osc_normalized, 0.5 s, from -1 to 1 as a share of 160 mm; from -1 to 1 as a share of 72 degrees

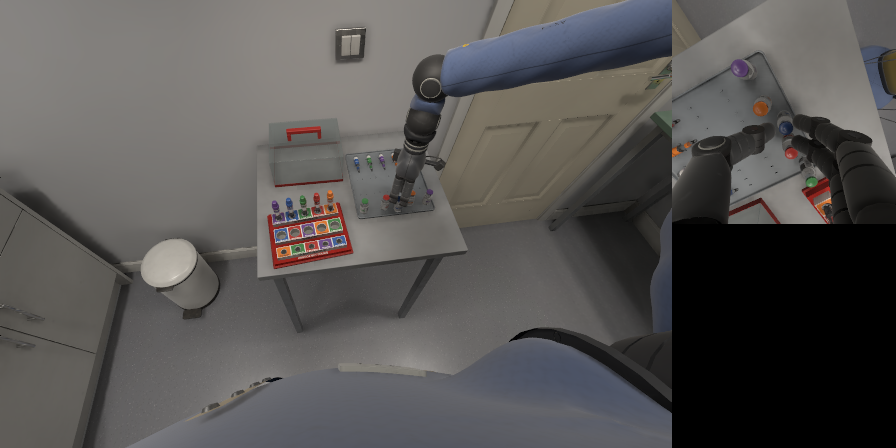R 673 -292 929, -5 3 -100, -85 52 6, 21, tips 0 -22 176, 15 20 178, -15 21 178. Base. Head -8 57. Camera 126 -17 1672, 53 -7 -84, -14 -99 0

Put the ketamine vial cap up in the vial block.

[0.002, 0.000, -0.083, -0.001, -0.004, 0.000, 0.73, 0.000, 0.000, 0.000, 0.000, 0.000, 0.000, 0.000, 0.000, 0.000, 0.000, 0.000, 0.000, 0.000, 0.000]
